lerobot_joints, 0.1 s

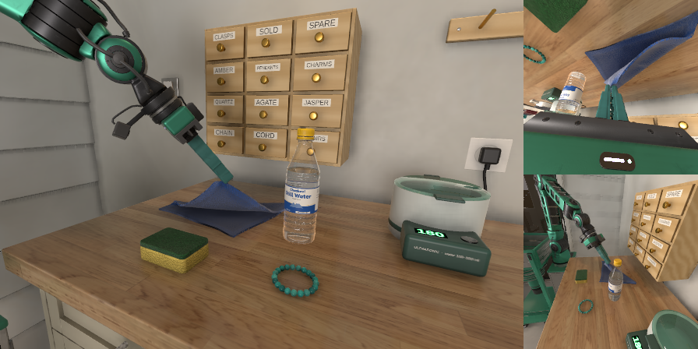R joints 22 -2 -30 126 -9 16 -7, 645 -470 109, 50 -41 -76, 64 77 1, 3. Camera 199 -765 233, 88 41 -22, 43 -90 3
{"j1.pos": 21.7, "j2.pos": -1.5, "j3.pos": -30.3, "j4.pos": 125.6, "j5.pos": -8.6, "j6.pos": 15.6, "j7.pos": -7.0, "grip.pos": 2}

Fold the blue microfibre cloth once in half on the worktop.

{"j1.pos": 18.5, "j2.pos": -3.9, "j3.pos": -27.0, "j4.pos": 125.9, "j5.pos": 2.2, "j6.pos": 21.5, "j7.pos": 1.0, "grip.pos": 4}
